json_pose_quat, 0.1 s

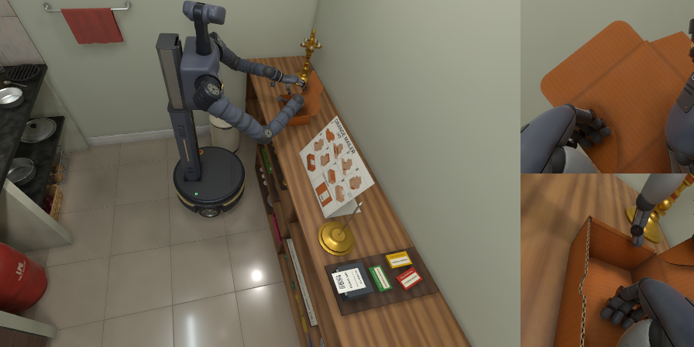R 552 58 17, 0 0 -100, 27 96 0, 40, tips 16 21 124, 21 75 125, 4 77 125, -13 77 122, -27 80 109. L 583 159 116, 52 -6 -85, -84 10 -53, 70, tips 15 -4 124, 21 -89 125, 4 -89 125, -13 -89 122, -27 -91 108. Base. Camera 189 -1262 1186, 9 59 -80, 100 -6 7
{"right": {"position": [0.552, 0.058, 0.017], "rotation": [0.001, -0.137, -0.991, -0.002], "gripper": 0.040, "thumb": [0.016, 0.021, 0.124], "index": [0.021, 0.075, 0.125], "middle": [0.004, 0.077, 0.125], "ring": [-0.013, 0.077, 0.122], "little": [-0.027, 0.080, 0.109]}, "left": {"position": [0.583, 0.159, 0.116], "rotation": [0.183, -0.640, 0.718, -0.205], "gripper": 0.070, "thumb": [0.015, -0.004, 0.124], "index": [0.021, -0.089, 0.125], "middle": [0.004, -0.089, 0.125], "ring": [-0.013, -0.089, 0.122], "little": [-0.027, -0.091, 0.108]}, "base": [0.000, 0.000, 0.000]}

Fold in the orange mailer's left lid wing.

{"right": {"position": [0.552, 0.056, 0.005], "rotation": [0.002, -0.137, -0.991, -0.002], "gripper": 0.043, "thumb": [0.016, 0.018, 0.124], "index": [0.021, 0.076, 0.125]}, "left": {"position": [0.585, 0.160, 0.115], "rotation": [0.182, -0.640, 0.718, -0.204], "gripper": 0.072, "middle": [0.004, -0.092, 0.125], "little": [-0.027, -0.091, 0.109]}}
